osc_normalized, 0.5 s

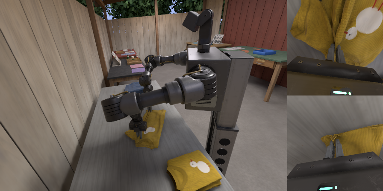R 422 -149 14, 0 0 -100, -100 -1 0, 6. L 418 174 15, 0 0 -100, -100 -1 0, 7. Base. Camera 146 820 680, 28 -85 -45, -96 -27 -9

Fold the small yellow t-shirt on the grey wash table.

[-0.026, -0.003, 0.000, 0.005, 0.001, 0.006, 0.89, -0.024, -0.002, 0.003, 0.000, -0.001, 0.001, 0.88, 0.000, 0.000, 0.000]
